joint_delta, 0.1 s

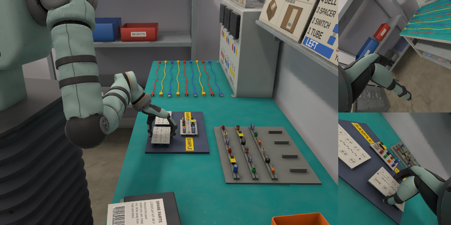R joints -27 16 -4 127 12 -112 117, 206 -394 30, -3 -3 -100, 20 -98 3, 55, tips 13 6 105, 18 73 106, 3 74 106. L joints 49 13 -22 95 53 -122 78, 554 83 255, 0 0 -100, -100 0 0, 81, tips 13 10 103, 18 -89 104, 3 -89 105. Torso joints 308. Base. Camera -636 -629 511, 88 22 -42, 23 -97 -2

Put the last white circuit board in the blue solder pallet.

R499502498496498506501485t500503500i500497500m500499500 B500500500
